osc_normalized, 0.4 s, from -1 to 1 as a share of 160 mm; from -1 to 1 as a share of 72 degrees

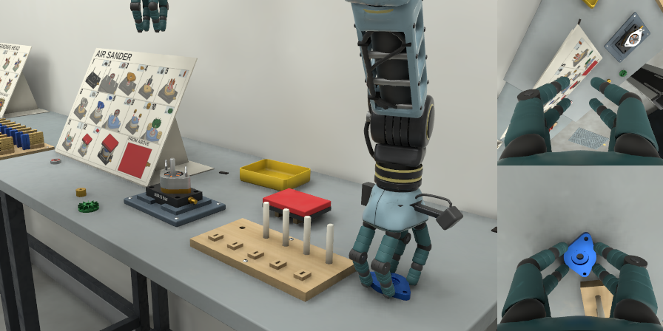R 360 -456 896, 0 0 -100, -99 11 0, 35, tips 19 -24 131, 19 27 131, -19 26 131, -19 -25 131. L 442 201 1215, 0 0 -100, -76 -65 0, 28, tips 18 22 131, 19 -22 131, -19 -22 131, -19 22 131. Base. Camera -238 -785 1258, 67 68 -29, 71 -70 -1

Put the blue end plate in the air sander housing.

[0.000, 0.000, 0.000, 0.000, 0.000, 0.000, 0.86, -0.005, 0.111, -0.055, 0.000, -0.173, -0.087, 0.000, -0.181, -0.087, 0.000, 0.178, -0.081, -0.001, 0.002, 0.000, 0.000, 0.000, 0.000, 0.49, 0.000, 0.000, 0.000, 0.000, 0.000, 0.000, 0.000, 0.000, 0.000, 0.000, 0.000, 0.000, 0.000, 0.000, 0.000]
